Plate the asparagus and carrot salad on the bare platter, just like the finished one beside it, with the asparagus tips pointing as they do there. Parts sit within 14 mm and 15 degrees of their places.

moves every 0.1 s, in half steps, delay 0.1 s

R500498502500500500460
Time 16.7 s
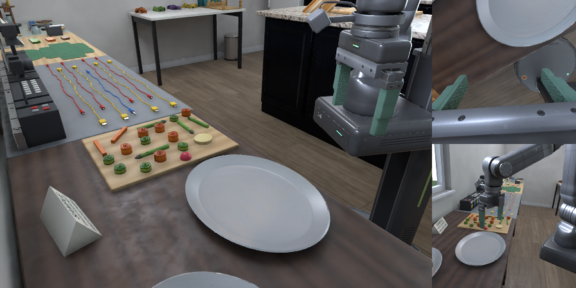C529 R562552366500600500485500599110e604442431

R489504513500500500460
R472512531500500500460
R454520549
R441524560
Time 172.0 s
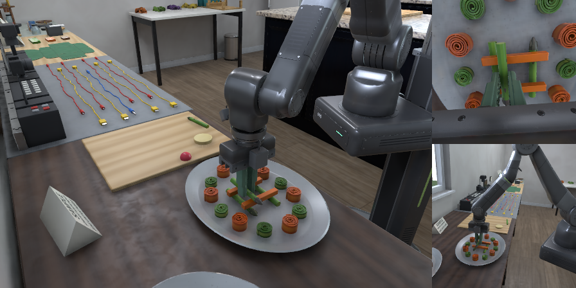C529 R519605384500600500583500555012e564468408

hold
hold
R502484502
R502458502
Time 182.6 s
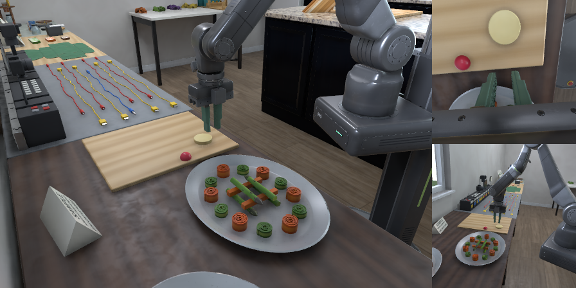C529 R499593442500600500583500555022e554459442

R469514563
R482518540
R492518519
R499512508
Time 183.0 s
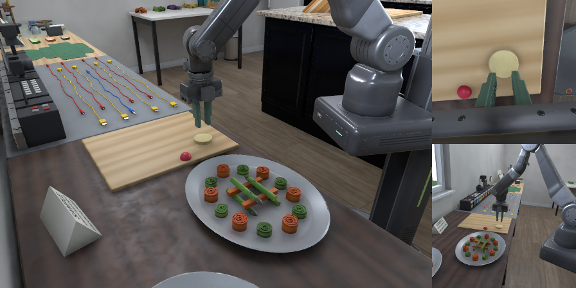C529 R493598454500600500584500555022e546463449

hold
hold
hold
R500498498500500500540
R500498500500500500540
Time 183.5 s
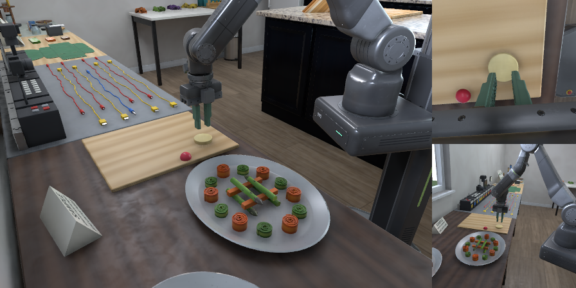C529 R492598454500600500583500555022e546464449

R502498500500500500540
R502498500500500500540
R502500500500500500540
R502500500500500500523
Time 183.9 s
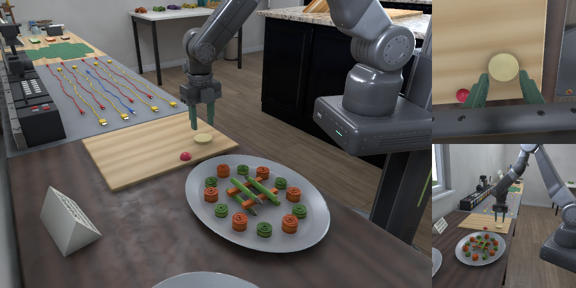C529 R492598454500600500583500555056e546464449

hold
hold
hold
hold
R500506500
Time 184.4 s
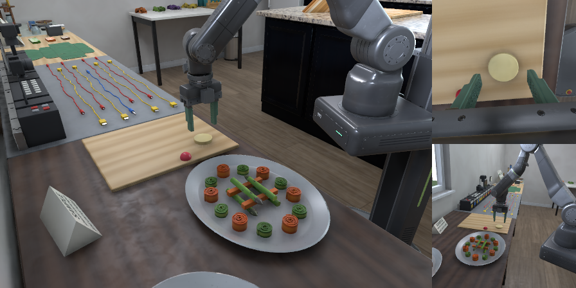C529 R493598454500600500583500555068e546464449

R500518498
R502530498
R502540498
R502538498
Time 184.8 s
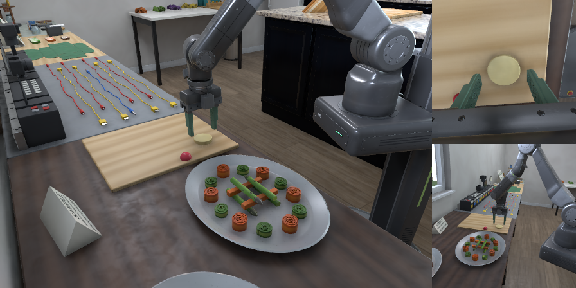C529 R492603454500600500583500555068e543466448

R502528500
R502516500
R502506500
hold
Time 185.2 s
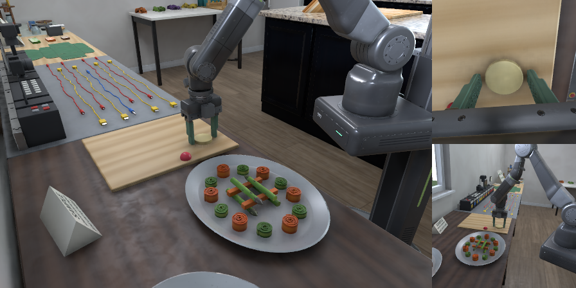C529 R492609454500600500583500555068e539470447

hold
hold
hold
R502500502
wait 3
R500498500500500500497
hold
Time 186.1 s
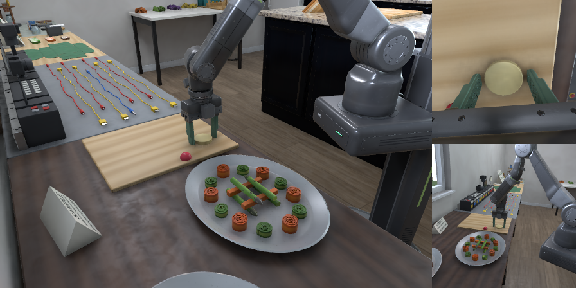C529 R492609454500600500584500555068e539470447

hold
hold
R502498500500500500497
hold
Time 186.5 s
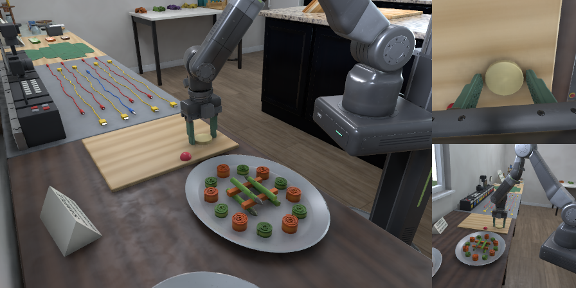C529 R492609454500600500584500555062e539470447

R502498500500500502497
hold
R502500500500500500497
hold
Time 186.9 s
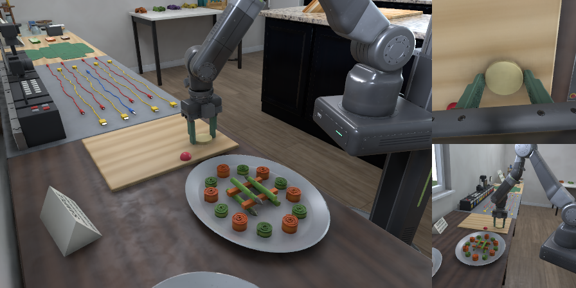C529 R492609454500600500584500555056e539470447

R502498500500500500497
hold
hold
hold
R502486502
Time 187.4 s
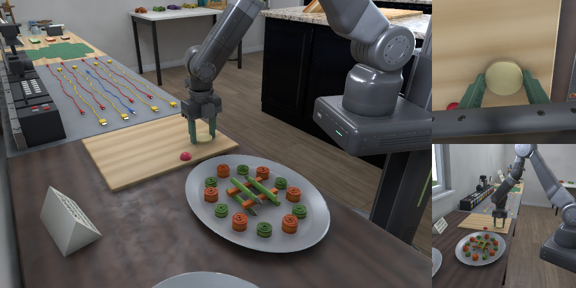C529 R492609454500600500584500555055e539470447

R502460502
R507436489
R516426468
R526434443
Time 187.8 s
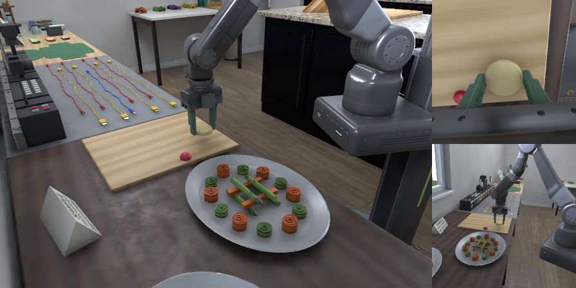C529 R494597451500600500584500555055e548463447

R537452420
R542470406
R547482403
R547490403
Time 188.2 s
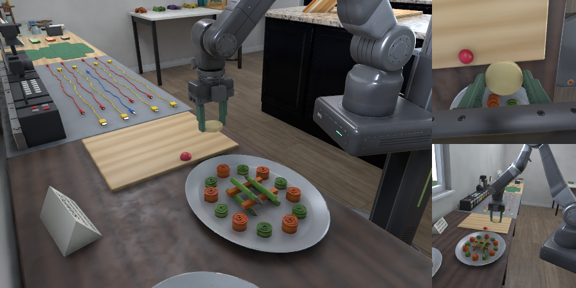C529 R503590431500600500584500555055e558457438

R547496401
R545498400
R545500402
R545504402
